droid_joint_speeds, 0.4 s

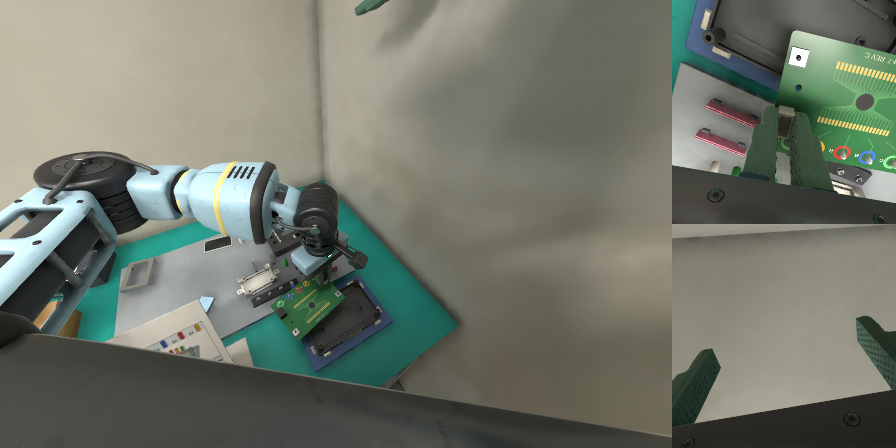R joints 161 2 -137 66 -27 19 -95, 632 54 1461, 76 56 -33, -17 -33 -93, 110. L joints 102 27 -99 111 -96 81 -44, 396 78 961, 1 0 -100, -78 62 -1, 11. Torso joints 492. Base. Camera 127 11 1418, 69 9 -71, 14 -99 0

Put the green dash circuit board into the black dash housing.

[0.00, -0.01, 0.00, 0.00, 0.00, 0.00, 0.00, 0.00, -0.07, -0.51, 0.01, -0.15, -0.05, 0.02, -0.13, 1.00, 0.000, 0.000, 0.000, 0.000]
